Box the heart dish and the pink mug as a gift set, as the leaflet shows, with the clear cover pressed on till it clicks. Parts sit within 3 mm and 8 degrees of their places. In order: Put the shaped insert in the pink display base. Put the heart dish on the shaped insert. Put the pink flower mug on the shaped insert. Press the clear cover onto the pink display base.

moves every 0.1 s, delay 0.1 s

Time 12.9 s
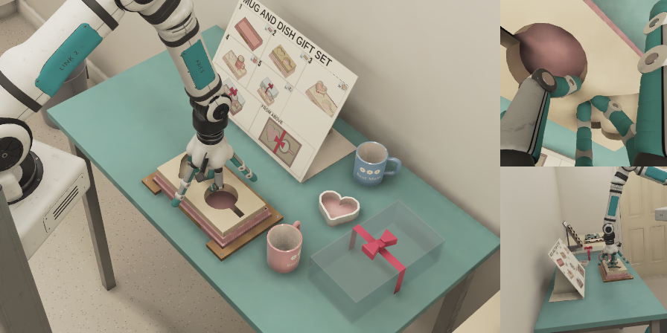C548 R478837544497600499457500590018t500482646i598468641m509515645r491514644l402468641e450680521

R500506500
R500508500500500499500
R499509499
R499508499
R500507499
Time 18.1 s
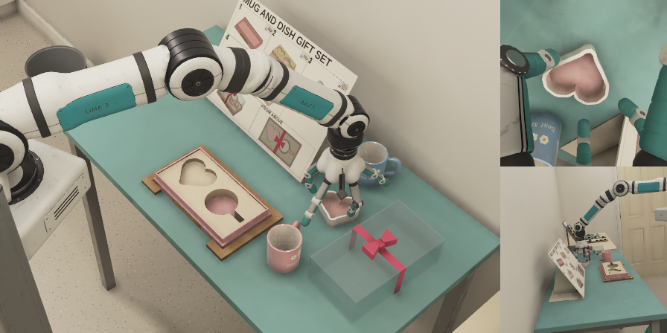C548 R552835533500600500448500586093t500446647i613464629m532544647r468544647l387464629e473714504

R500507500
R499512500
R499515500t500502500m499499500r501498500
R499512500t500506500m497496500r503496500
R498508499t500509500m495493500r505493500
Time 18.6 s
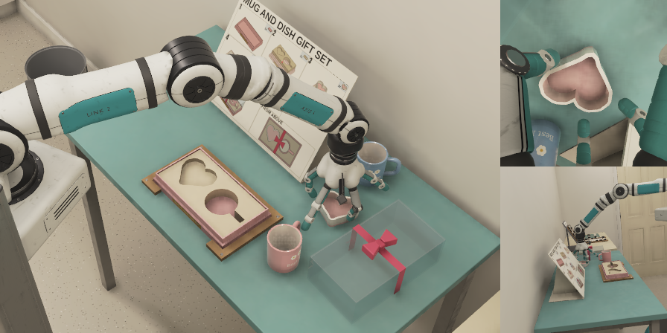C548 R552842533500600500448500586090t500448647i613464629m531543647r469543647l387464629e474720504

R499503499t500511500m494491500r506491500
Rt500506500m496495500r503496500
Rt500502500m499500500
Rt500506498i498500502m497497499r503496499l502500502
Rt500510497i494502505m495493498r505493498l506502505
Rt500513496m493491497r507491497
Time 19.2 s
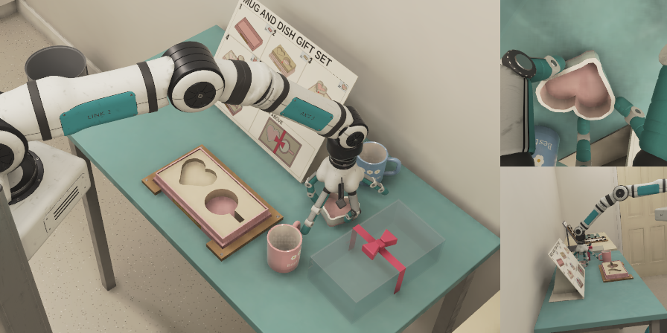C548 R552843533500600500448500586077t500455647i612463630m528538647r472538647l388464630e474721504

Ri494502505l506502505
R498498500i494502505m493491498r507491498l506502505
R498492500t500512497i494502505l506502505
R499485500i494502504l506502504
R498473499i494502504l506502504
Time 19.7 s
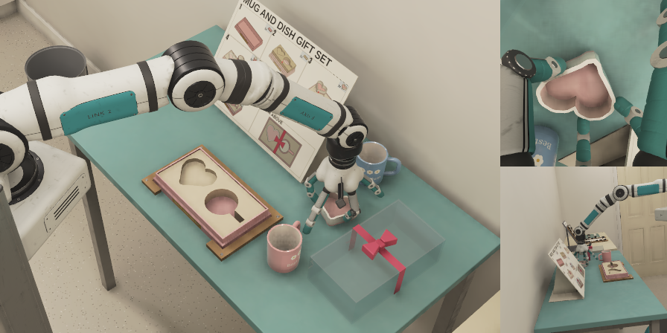C548 R552841533500600500448500586076t500456647i602467638m528538647r472537647l398467638e473718504

R496462499i493502504r508492497l507502504
R490455498i493502504m492490497l507502504
R482454497
R470463496i495502503m491491497r508493498l505502503
R458476495
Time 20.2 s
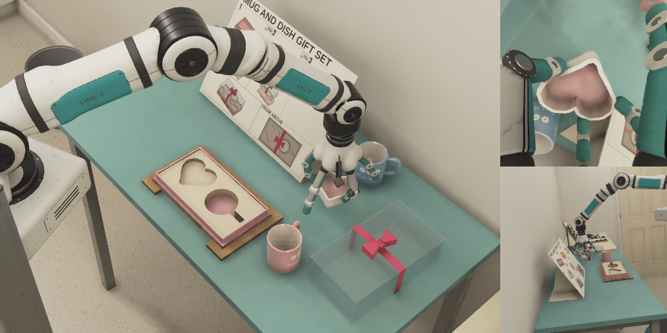C548 R546820532501600500448500586075t500456647i593470643m528538647r473536647l407470643e468694503

R451488498501501500500
R449495504501503500500
R448499509501506500500
R449499513501509499500
R450498516501510499500
